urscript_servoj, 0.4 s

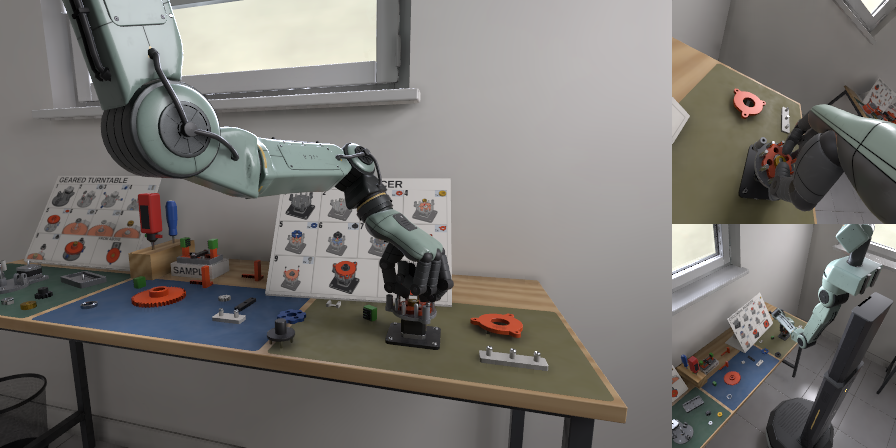R joints 15 8 80 -37 -86 88, 496 -233 848, 0 0 -100, -18 -98 0, 7, tips 22 36 128, 24 72 131, 8 53 79, -14 50 71. Torso joints 808. Base. Camera -147 -390 1096, 89 42 -17, 43 -90 -1
servoj([0.2541, 0.1411, 1.4010, -0.6424, -1.5093, 1.5297])
rq_move(240)
set_thumb([0.022, 0.036, 0.128])
set_index([0.024, 0.072, 0.131])
set_middle([0.008, 0.053, 0.079])
set_ring([-0.014, 0.050, 0.071])
set_torso([0.808])
set_base([0.000, 0.000, 0.0000])

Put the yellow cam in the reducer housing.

servoj([0.2541, 0.1393, 1.4187, -0.6424, -1.5221, 1.5202])
rq_move(231)
set_thumb([0.022, 0.033, 0.129])
set_index([0.024, 0.073, 0.131])
set_middle([0.008, 0.053, 0.080])
set_ring([-0.014, 0.050, 0.070])
set_base([0.000, 0.000, -0.0001])
